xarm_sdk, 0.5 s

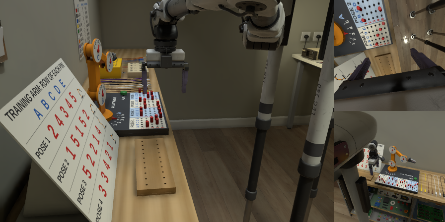R 521 -34 160, 1 -1 -100, -100 0 -1, 110. Camera 610 815 430, -11 -92 -37, -99 11 1
arm.set_servo_cartesian([520.6, -34.3, 160.2, -179.7, -0.5, -90.1])
arm.set_gripper_position(850)

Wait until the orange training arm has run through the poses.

finish()
